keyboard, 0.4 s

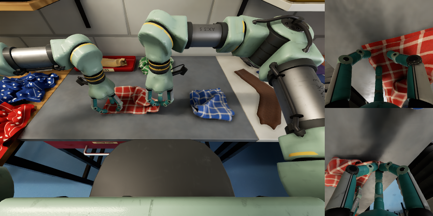R -9 353 306, 0 100 0, -4 0 -100, 2, tips 0 -11 143, 7 4 142, -7 4 142. L -220 407 328, 0 100 0, -19 0 98, 43, tips 0 30 146, 26 -15 146, -25 -15 146. Base. Head 0 52. Camera 1203, 0 78 62, 100 0 0

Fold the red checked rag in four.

R> z13 L> x43 thumb 0 -19 -7 index -23 13 -12 middle 24 14 -12
